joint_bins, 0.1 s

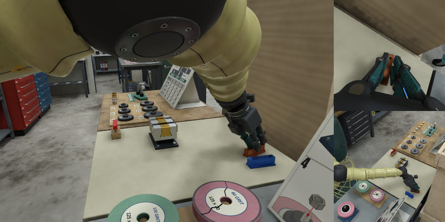R joints 109 40 53 85 74 45 61, 987 -307 43, 58 -6 -81, -9 -100 1, 16. Torso joints 589. Camera 394 -668 357, 54 78 -30, 81 -58 -3

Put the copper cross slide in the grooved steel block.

131 129 129 129 131 130 126 0 128
